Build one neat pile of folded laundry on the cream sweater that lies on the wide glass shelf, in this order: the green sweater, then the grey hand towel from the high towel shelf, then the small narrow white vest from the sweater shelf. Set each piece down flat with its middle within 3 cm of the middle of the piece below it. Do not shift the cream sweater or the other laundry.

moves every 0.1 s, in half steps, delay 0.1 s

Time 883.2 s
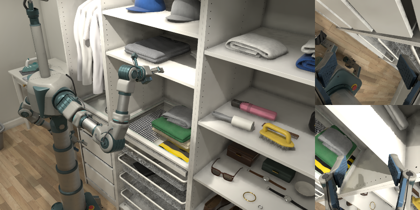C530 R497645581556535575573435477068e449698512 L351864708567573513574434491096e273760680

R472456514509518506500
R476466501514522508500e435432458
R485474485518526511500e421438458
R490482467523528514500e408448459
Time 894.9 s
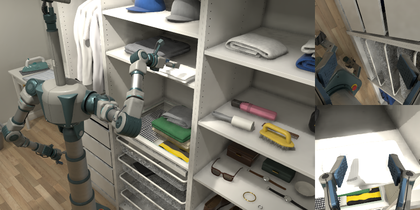C530 R514638588576534556559501419068e459668499 L330864679553573543570434526096e273760619

B501543427
B501544426
B502543428
B502539433
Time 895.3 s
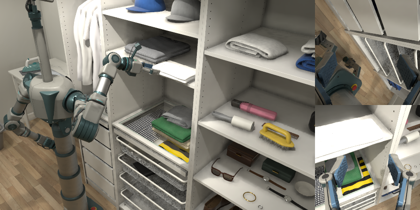C530 R490637568587533537540500408068e419669492 L332865696562573529574433510096e264760650

B501535440
B500530449
B500524460
B500516473
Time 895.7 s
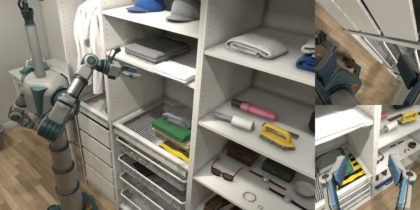C530 R474637558591533524526500403068e395669492 L336865707565573520575433499096e262760669

B500508487
hold
hold
hold
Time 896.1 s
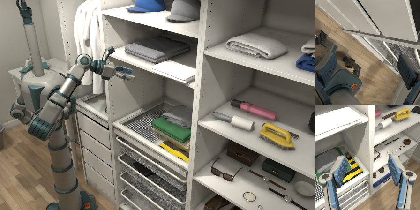C530 R470637555592534521522500402068e385670493 L337865710566573517575433496096e261760677

hold
hold
hold
hold
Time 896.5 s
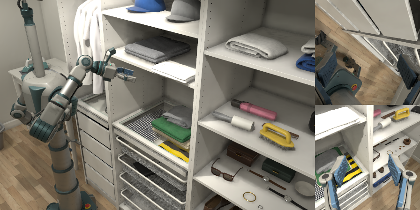C530 R471638554592534521522500402068e386669493 L338864709566573518575434496096e262760677

hold
hold
hold
R501500504500498502500
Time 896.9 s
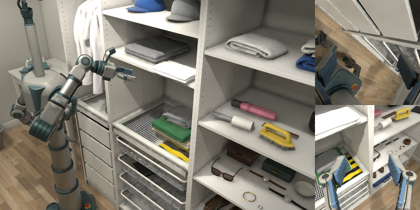C530 R471638555592534521522500402068e385669493 L337864710566573518575434496096e262760677

R503506518503494506500e502494502
R507516537510486510500e502492502
R509526557518476517500e505488503
R508532574525470522500e509482506
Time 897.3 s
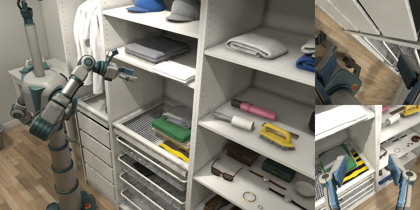C530 R472641560588538530530507405068e386668494 L337864710566573518575434496096e262760677

R506532584532468526500e511480506
R505530591541466533500e516476509
R509522588552470537500e520476508
R516510581560478537500e522476510
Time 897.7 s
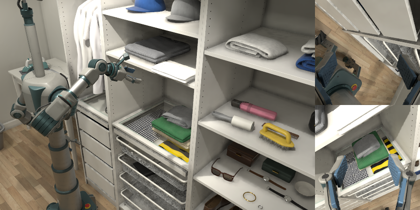C530 R474648581564542564546546424068e390661496 L337864710566573518575434496096e262760677

R525500564564488538500e520476510
R539492545566498538500e521476512
R556490526564508538500e523478512
R566496505560518537500e523482512
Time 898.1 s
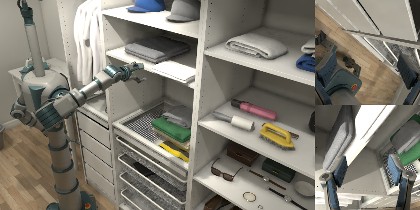C530 R483648591553524582527586457068e395655499 L338864710566573518575434496096e262760677

R571502490553524532500e518484511
R567510479544526528500e516484511
R558514474533526524500
R546514477524522520500
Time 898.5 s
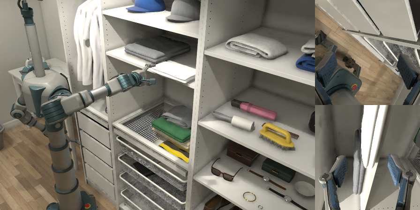C530 R498650587563510577501599486068e398652501 L338864710566573518575434496096e262760677

R530510484515516513500
R513504491507508505500
hold
R498496502500502500500
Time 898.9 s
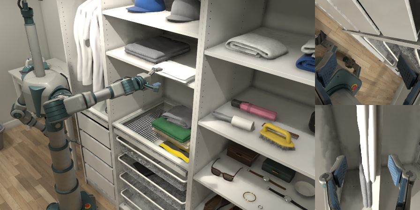C530 R502652584568508573494600494068e399652501 L338864710566573518575434496096e262760677

hold
hold
R515500524504500497500
R533504543505500495500
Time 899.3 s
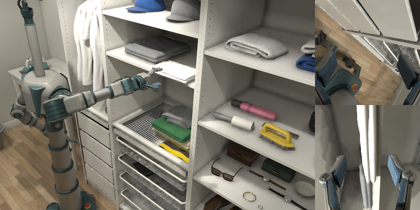C530 R504652586568507573495600495068e402652502 L337864710566573518575434496096e262760677

R540506547505500495500
R537504544503500495500
R529502535
R521500526
